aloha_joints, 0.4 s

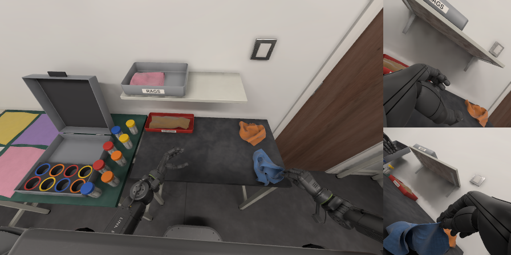R joints 3 74 -62 77 40 61 19, 380 -394 94, 59 45 -67, 53 40 75, 0, tips 15 40 104, 22 42 105, 6 43 108, -11 38 102, -23 40 92. L joints -24 14 -15 113 -76 13 158, 401 53 171, 35 -92 -17, -93 -33 -17, 50, tips 12 -8 105, 18 -70 105, 3 -71 105, -10 -71 102, -23 -73 92. Torso joints 845. Base. Camera 127 2 709, 63 4 -78, 6 -100 0
[-0.412, 0.253, -0.265, 1.975, -1.328, 0.232, 2.762, 0.62, 0.012, -0.008, 0.105, 0.018, -0.070, 0.105, 0.003, -0.071, 0.105, -0.010, -0.071, 0.102, -0.023, -0.073, 0.092, 0.046, 1.287, -1.079, 1.338, 0.694, 1.070, 0.335, 0.00, 0.015, 0.040, 0.104, 0.022, 0.042, 0.105, 0.006, 0.043, 0.108, -0.011, 0.038, 0.102, -0.023, 0.040, 0.092, 0.845, 0.000, 0.000, 0.000]

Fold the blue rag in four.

[-0.412, 0.254, -0.266, 1.975, -1.328, 0.231, 2.764, 0.62, 0.012, -0.008, 0.105, 0.018, -0.070, 0.105, 0.003, -0.071, 0.105, -0.010, -0.071, 0.102, -0.023, -0.073, 0.092, 0.058, 1.467, -1.015, 1.684, 0.788, 0.935, 0.271, 0.00, 0.015, 0.062, 0.094, 0.016, 0.030, 0.100, 0.005, 0.032, 0.101, -0.011, 0.038, 0.102, -0.023, 0.039, 0.092, 0.845, 0.000, 0.000, 0.000]
